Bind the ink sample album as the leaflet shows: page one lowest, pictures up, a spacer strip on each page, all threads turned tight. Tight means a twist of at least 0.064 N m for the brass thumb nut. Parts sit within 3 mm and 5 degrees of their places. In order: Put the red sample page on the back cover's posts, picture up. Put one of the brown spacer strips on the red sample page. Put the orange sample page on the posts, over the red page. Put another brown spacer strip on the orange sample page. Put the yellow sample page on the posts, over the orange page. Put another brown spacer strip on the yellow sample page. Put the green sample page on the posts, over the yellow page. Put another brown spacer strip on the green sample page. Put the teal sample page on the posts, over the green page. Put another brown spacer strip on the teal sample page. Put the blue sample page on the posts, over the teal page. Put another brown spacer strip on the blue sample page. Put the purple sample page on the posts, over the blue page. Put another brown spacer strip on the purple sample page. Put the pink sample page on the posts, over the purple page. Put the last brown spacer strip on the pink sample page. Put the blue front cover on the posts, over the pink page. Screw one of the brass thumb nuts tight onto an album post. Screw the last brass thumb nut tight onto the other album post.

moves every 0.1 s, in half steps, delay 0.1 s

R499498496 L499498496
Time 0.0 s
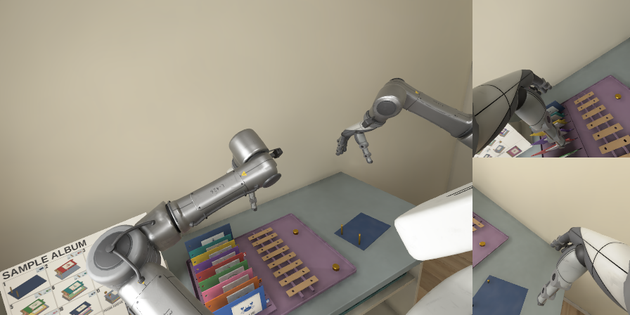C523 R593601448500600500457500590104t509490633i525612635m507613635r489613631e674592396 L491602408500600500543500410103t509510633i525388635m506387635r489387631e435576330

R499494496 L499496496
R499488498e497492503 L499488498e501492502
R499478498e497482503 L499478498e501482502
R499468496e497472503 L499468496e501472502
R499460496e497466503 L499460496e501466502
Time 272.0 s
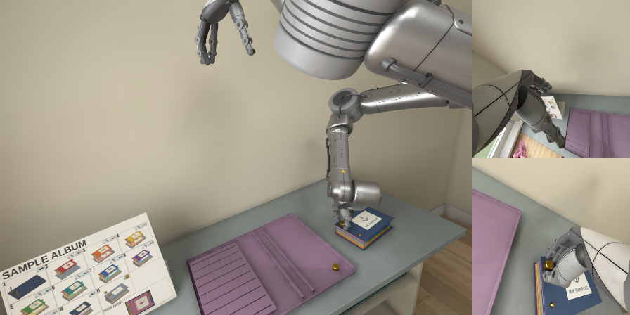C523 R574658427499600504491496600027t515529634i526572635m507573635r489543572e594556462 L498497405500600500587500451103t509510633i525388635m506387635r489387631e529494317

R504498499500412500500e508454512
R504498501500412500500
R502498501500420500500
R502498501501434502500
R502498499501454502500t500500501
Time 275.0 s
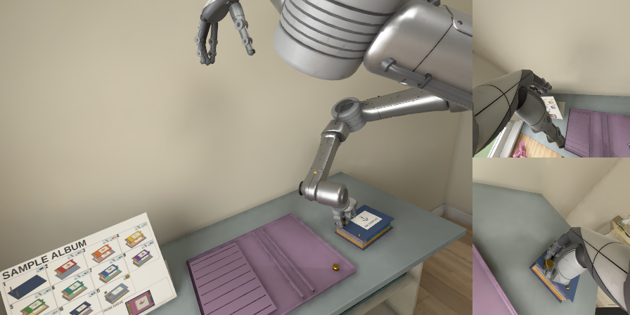C523 R574658427503600503575496566013t516537633i526567635m506565634r489546560e598567463 L498497405500600500587500451103t509510633i525388635m506387635r489387631e529494317

R501498502500586500500t500516495
R501498502501586502500t500516495
R502498501501586502500t500516495
R502498501498586501500t500516495
R502498501498588501500t500516495
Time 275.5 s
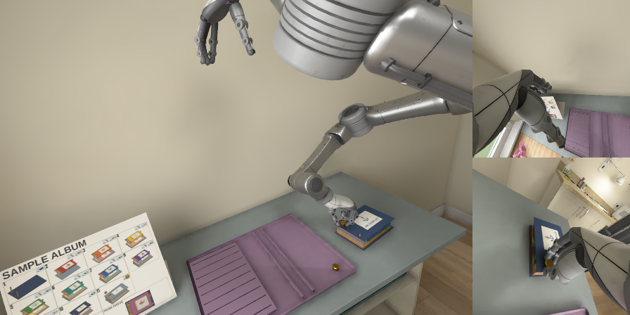C523 R574658427504600500600496491013t516537634i526567635m507565634r489547560e607575469 L498497405500600500587500451103t509510633i525388635m506387635r489387631e529494317

R504498501501588502500t500517494m499494498
R504498501501588502500t500517494m499495498
R504498501499588502500t500516494i497488496m500495498
R504498501499588502500t500516495i497487496m500496499
R504498499501586502500t500517495
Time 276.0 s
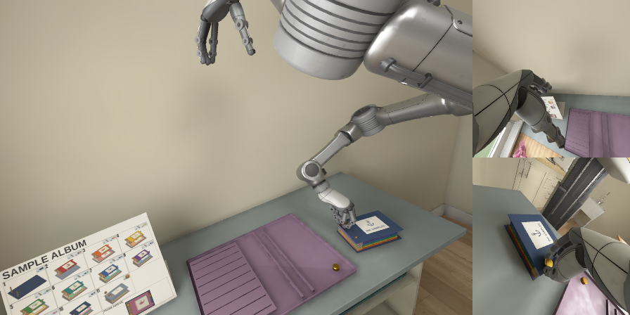C523 R574658427503600497562496421011t517538633i526567635m506563634r489547560e625580479 L498497405500600500587500451103t509510633i525388635m506387635r489387631e529494317

R504498499501586502500t500517494
R503498497499586502500t500517494i498488496m500497499
R503500497499582502500t500514495i498489496m500498499
R503500497499574502500t499512496i498490497m500499500
R503498497499568502500t499511496
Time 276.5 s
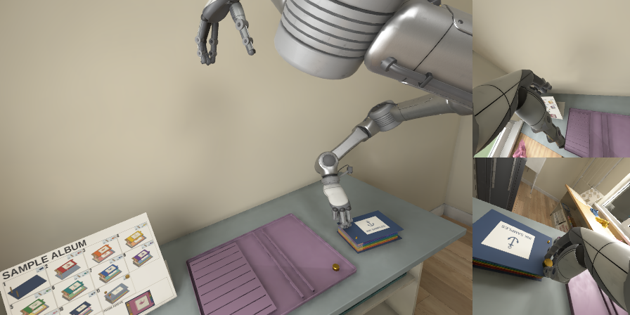C523 R574658427501600497488497401012t516537634i527568636m506563634r489547560e646581487 L498497405500600500587500451103t509510633i525388635m506387635r489387631e529494317

R503498495499560502500t499512496i497488496e545492510
R501498496501552502500t499512496
R501498496501542502500t499513496
R501498496499530502500t499514495m500498499
Rt499515495i498488496
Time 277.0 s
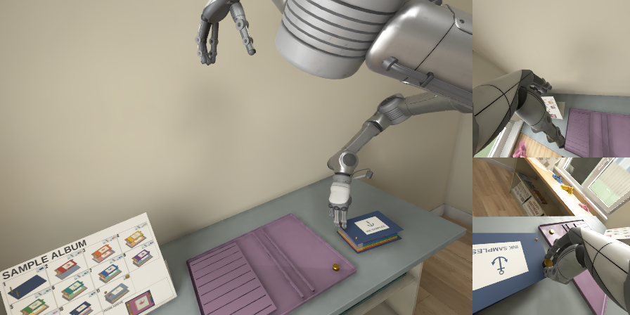C523 R574658427498600497439497420012t516537634i526568636m506563634r489547560e656576490 L498497405500600500587500451103t509510633i525388635m506387635r489387631e529494317

R501498496500504500500t499515495
Rt499516495i498487496
Rt499516495
Rt499516495
Rt499515495
R503498495t499508498i498494498m500499500
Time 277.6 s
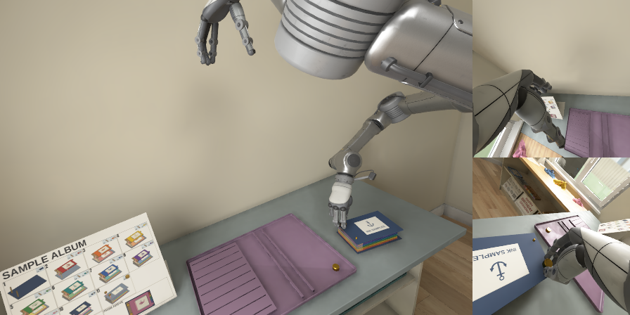C523 R574658427498600497434497425012t516537634i527567636m506563634r489547560e656575491 L498497405500600500587500451103t509510633i525388635m506387635r489387631e529494317

R504496493500496500500t500499500i499500500m500499500
R505496490500490500500i500501500m500501500
R504496493501482502500
R501496496501470502500t500500499i500500499m500502500
R501498498500458500500t500499500i500501500
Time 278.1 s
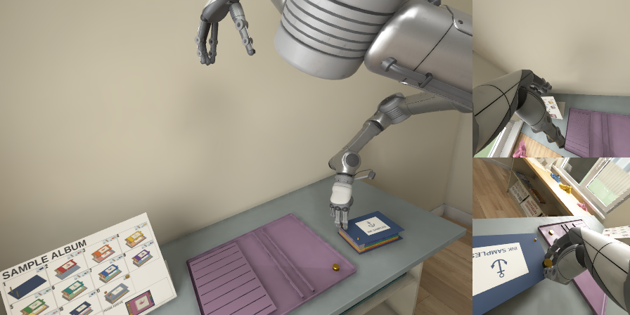C523 R575658426498600497442496418015t516535634i527570636m506564635r489547560e656576490 L498497405500600500587500451103t509510633i525388635m506387635r489387631e529494317

R499498498500448500500t499495500i500504500m500506500
R499498498500440500500m500507500r500498505
R499498498500432500500t499496500i499502499m501507500
R499498498502424499500i499499499m501503500r500499506
R499498496502418499500i499499500m500500501r500499506
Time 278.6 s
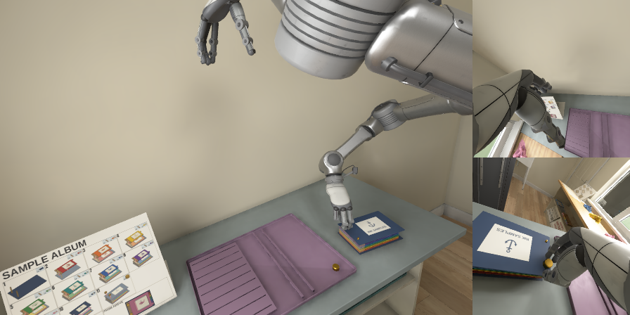C523 R575658426499600496493496400027t515530634i526573635m507573635r489545565e648581487 L498497405500600500587500451103t509510633i525388635m506387635r489387631e529494317

R497498497502416499500
R499498498503414497500r500499503
R499498498504412499500r500499502
R499498498504412499500
R499498498504412499500
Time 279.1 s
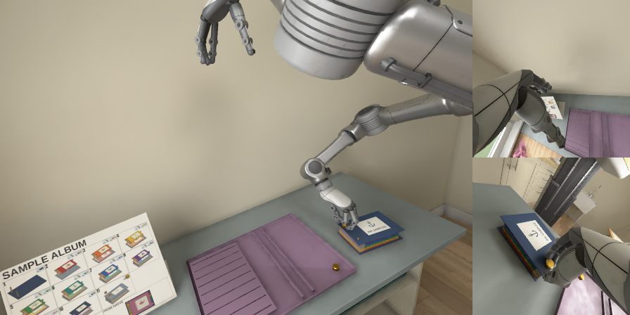C523 R575658426501600496566496425026t515530634i526572636m506572636r489543571e627581480 L498497405500600500587500451103t509510633i525388635m506387635r489387631e529494317

R499498496504414499500
R499498498504414499500
R499498498504412499500
R501498498504412499500
R501498498502412501500
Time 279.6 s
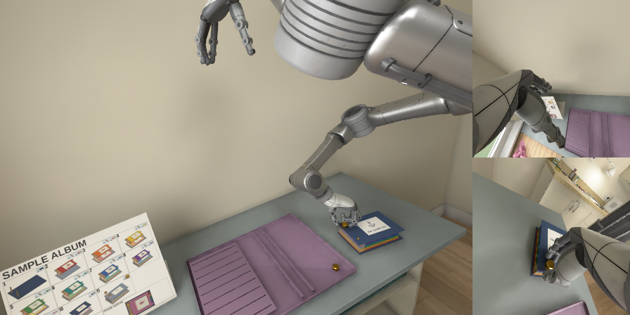C523 R575658426503600499600497495026t515530634i526572636m506572636r489543571e609576471 L498497405500600500587500451103t509510633i525388635m506387635r489387631e529494317

R502498499502412501500
R502498499502412501500
R500498500502414501500
R499498498502414501500
R501498498502412501500
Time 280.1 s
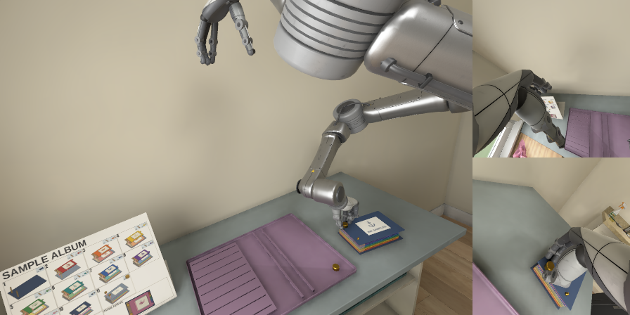C523 R575658426502600501573497569026t515530634i526572636m506572636r489543571e599568464 L498497405500600500587500451103t509510633i525388635m506387635r489387631e529494317

R502498499502412501500
R502498499502414501500
R502498499502414501500
R504498499500414500500
R504498499500414500500
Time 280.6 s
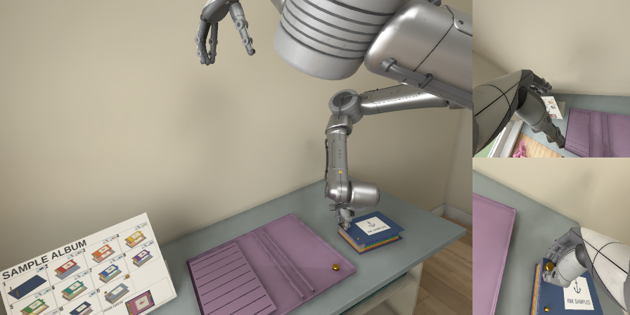C523 R575658426500600503500497600027t515529634i526572636m506572636r489543571e594558461 L498497405500600500587500451103t509510633i525388635m506387635r489387631e529494317

R504498499500414500500
R502496499501414502500
R502496501501414502500t500500501
R502498501500422500500
R504498501500436500500e509462508
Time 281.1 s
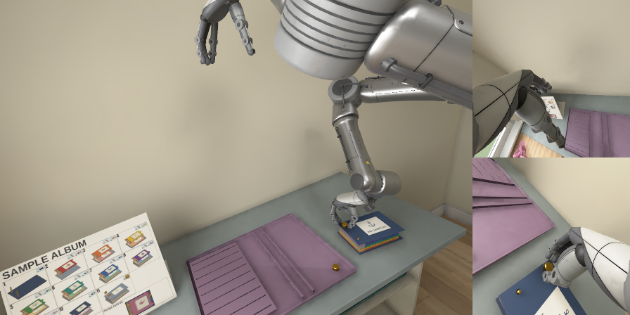C523 R575658426498600503428496569028t515528635i526572636m506572636r489543571e594546463 L498497405500600500587500451103t509510633i525388635m506387635r489387631e529494317

R502498501500458500500t500501500
R502498499500482500500
hold
hold
hold
hold
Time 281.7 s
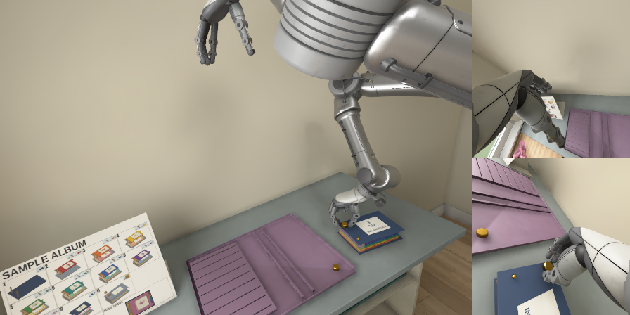C523 R575658426497600502413497549027t515529635i526572636m506572636r489543571e595540464 L498497405500600500587500451103t509510633i525388635m506387635r489387631e529494317

hold
R499498498
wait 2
Rt500500499
hold
Rt500502500i500498500m500498500
R505500496499502502500t500501500i500494500m500494500
R507502496499504502500t500501500
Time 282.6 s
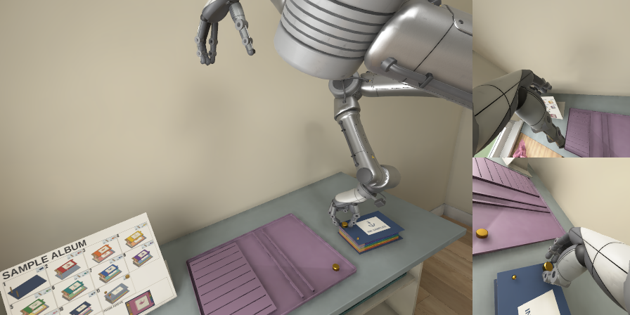C523 R575658426497600502413496549026t515529634i526571636m506571636r489543571e595540464 L498497405500600500587500451103t509510633i525388635m506387635r489387631e529494317

R507502496500504500500t500499500i500494500m500495500
Rt501507499i500498499m500498499r500500499
R501500498500502500500t501513497i499496498m500496497r500500497
R502500499500506500500t502520494i498493497m500493496r500500497
R502498499500522500500t501518494i498492497m500492496r500500497
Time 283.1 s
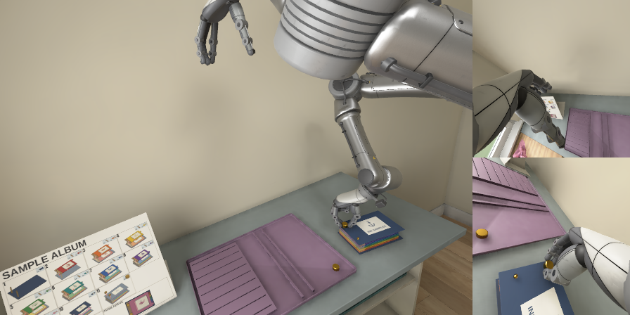C523 R576658425497600501415497552015t516534634i525565635m507565634r489543569e595541464 L498497405500600500587500451103t509510633i525388635m506387635r489387631e529494317

R499498498500542500500t501517495i499491497r500500497
R499498498500564500500t501516495r500500497
R499498498500578500500t501517495r500500497
R499498498500584500500t501516495r500501497
R501498498500586500500t501516495r500501497
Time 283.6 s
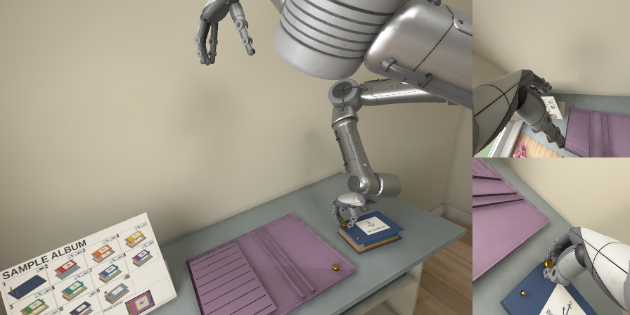C523 R575658425498600502451497587014t516535633i526565635m507565634r489543565e594549463 L498497405500600500587500451103t509510633i525388635m506387635r489387631e529494317

R501498498500588500500t501516494m499492497r500501497
R501498498500586500500t501516495r500501498
R499498498500586500500t501516495
R500498500500586500500t501516495r500502499
R500498500500586500500t500516495
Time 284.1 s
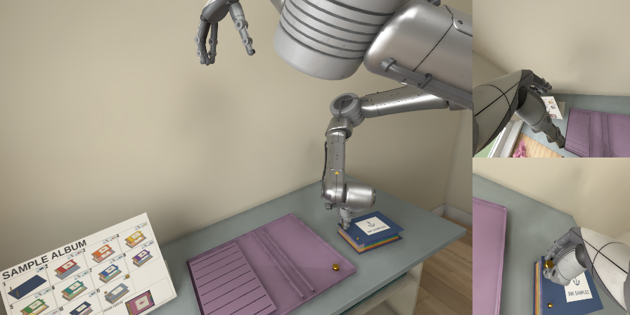C523 R575658425500600503529497596013t516535633i526565635m506565634r489545561e595562462 L498497405500600500587500451103t509510633i525388635m506387635r489387631e529494317

R502498499499586498500t500516495e507520502
R502498499499584498500t500516495e508508506
R500498500500584500500t500517494m500493497
R501498502499586502500t500517494
R502498501499586502500t500516495
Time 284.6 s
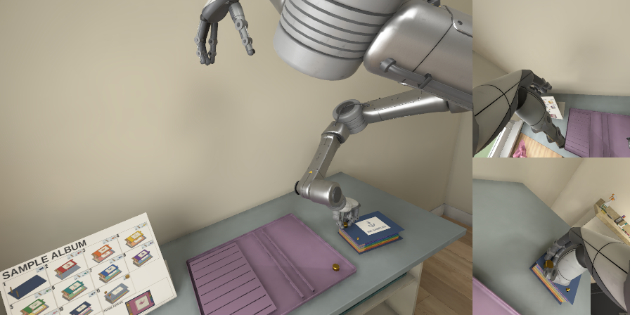C523 R575658425503600502589496546013t516535633i526565635m506564635r489547560e599568464 L497497405500600500587500451103t509510633i525388635m506387635r489387631e529494317

R502498501498584501500t500516495
R502498501498584501500t500516495
R502498501498586501500t500516495
R502498501498586501500t500517494
R502498501499586502500t500517494
